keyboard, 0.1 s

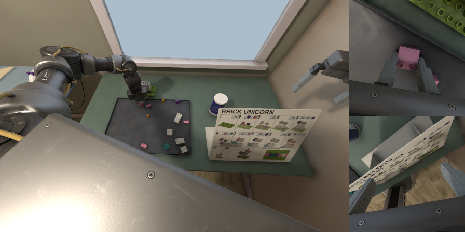R 456 306 274, 0 100 0, 92 0 -39, 110. L -219 671 512, 0 100 0, 97 0 22, 30. Head 23 58. Camera 693, 0 85 52, 100 0 0

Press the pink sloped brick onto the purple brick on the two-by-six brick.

L> a1 r12 w2 q2 x6
